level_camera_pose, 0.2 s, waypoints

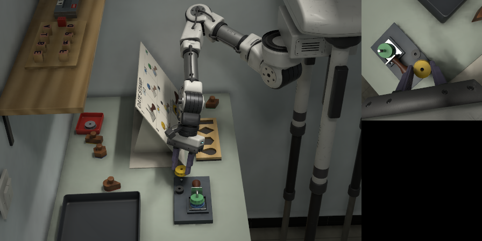R -34 1269 1427, -18 92 -34, -87 1 50, 39. Base. Camera 1351, -2 60 80, 100 3 0
R491817607482592466413501550039 B500500500

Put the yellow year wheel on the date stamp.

R495812600484592465410501543029
